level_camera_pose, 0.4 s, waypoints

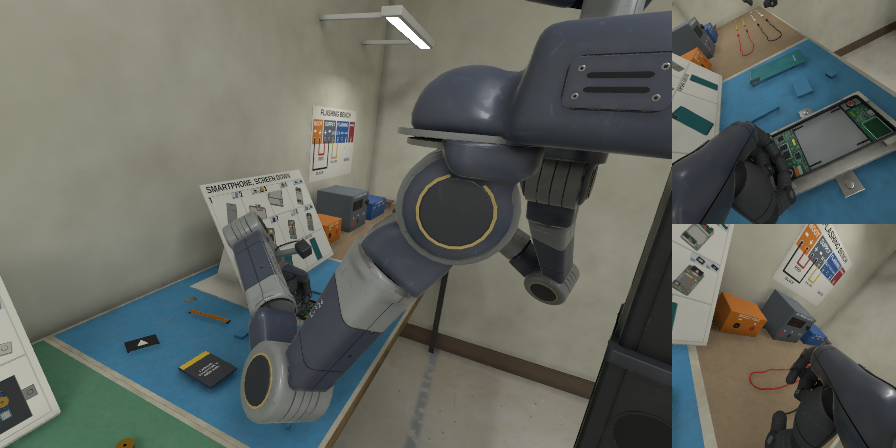R 216 313 1030, -15 94 30, -29 -34 90, 22, tips 17 21 106, 17 72 108, 6 44 75, -10 40 66, -21 39 60. L -46 420 704, 20 97 -14, -42 -4 -91, 0, tips 18 -40 106, 19 -52 108, 7 -43 74, -10 -40 66, -22 -38 59. Base. Camera 434, 2 28 96, 100 -8 0
R554578507485594530471466590022t500500500i500500500m500500500r500500500l500500500 L489605426520597486458496409000t500500500i500500500m500500500r500500500l500500500 B500500500

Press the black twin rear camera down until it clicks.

R554578508 L489603426521597485458495409001t503479485i504520484m500500497r500500497l501499497
